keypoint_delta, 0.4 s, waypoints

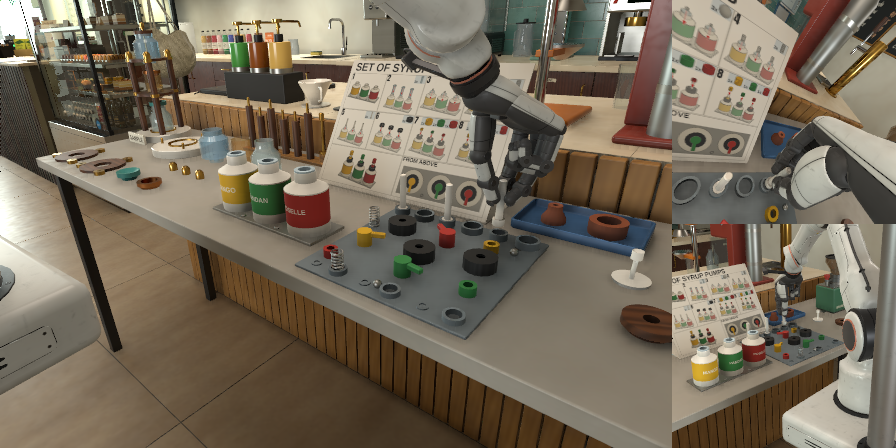R 254 255 660, 1 100 0, 95 -1 32, 1, tips 22 54 176, 34 76 178, 9 77 177, -14 57 86, -30 56 78. Base. Camera 338, -2 41 91, 100 4 0

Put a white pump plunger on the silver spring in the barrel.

R445443524504499501496499499t501506498i499496499m500497498r500501495l499502495 B500500500
